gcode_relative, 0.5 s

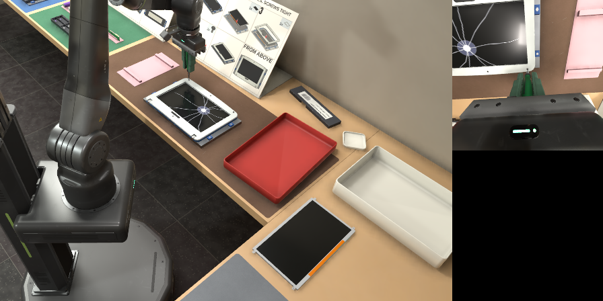R 335 403 84, -1 -1 -100, -68 73 0, 17. Base. Camera 370 -765 900, 7 69 -72, 100 -4 5

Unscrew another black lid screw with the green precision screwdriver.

G91 G1 X0.0 Y0.5 Z0.7 A-0.1 B0.0 C-61.4 S7.6
